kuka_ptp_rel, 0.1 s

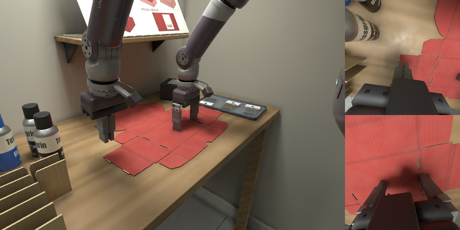R joints -12 72 12 62 0 34 7, 540 -90 15, -1 0 -100, 7 -100 0, 94. L joints 2 63 8 75 0 26 -2, 568 203 71, 13 0 -99, 0 -100 0, 6. Torso joints 751. Base. Camera 130 446 347, 60 -68 -41, -75 -67 2

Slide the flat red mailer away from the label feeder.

R: GRIP(94.0)
L: GRIP(7.9)
